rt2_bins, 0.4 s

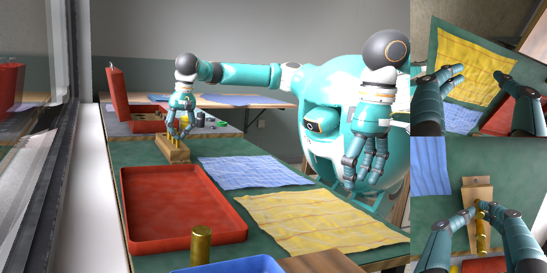R 596 -182 88, 6 -5 -100, 99 -12 7, 4, tips 0 -13 145, 12 7 146, -12 9 147. L 471 402 141, 1 -1 -100, 98 20 1, 53, tips 0 36 145, 12 -34 146, -12 -34 146. Base. Camera 997 754 349, -46 -85 -25, -89 46 6

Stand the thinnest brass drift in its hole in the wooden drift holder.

0 129 128 135 128 128 128 230 128 119 130 128 133 129 128 138 131 128 128 128 128 128 128 147 128 128 128 128 128 128 128 128 128 128 128 128
